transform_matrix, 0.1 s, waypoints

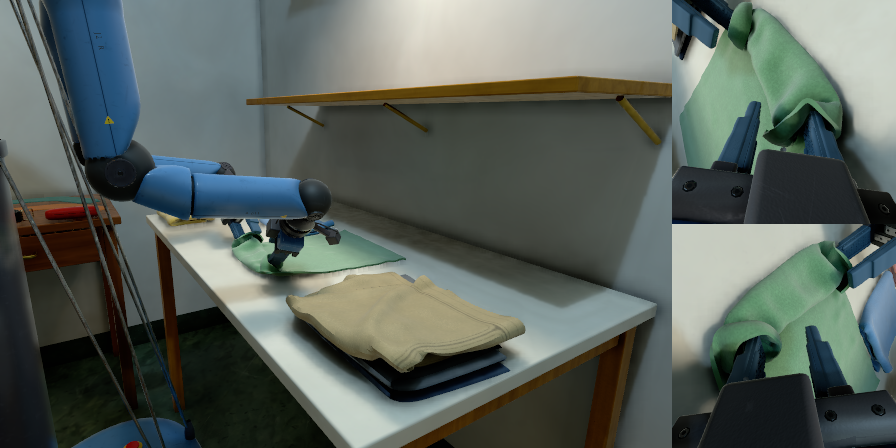R 406 -94 50, 0 76 -65, 36 60 71, 42. L 410 77 41, 2 -79 -62, -43 55 -72, 45. Base. Camera 16 -956 350, 52 82 -25, 84 -54 0
right matrix: -0.933 0.359 0.000 0.406 0.232 0.603 0.763 -0.094 0.274 0.713 -0.646 0.050; gripper: 0.042
left matrix: -0.905 -0.425 0.024 0.410 -0.279 0.550 -0.787 0.077 0.322 -0.719 -0.616 0.041; gripper: 0.045
base: 0.000 0.000 0.000

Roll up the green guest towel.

right matrix: -0.938 0.347 0.001 0.405 0.228 0.613 0.757 -0.094 0.262 0.710 -0.654 0.049
left matrix: -0.905 -0.425 0.024 0.409 -0.279 0.549 -0.788 0.077 0.322 -0.719 -0.616 0.040
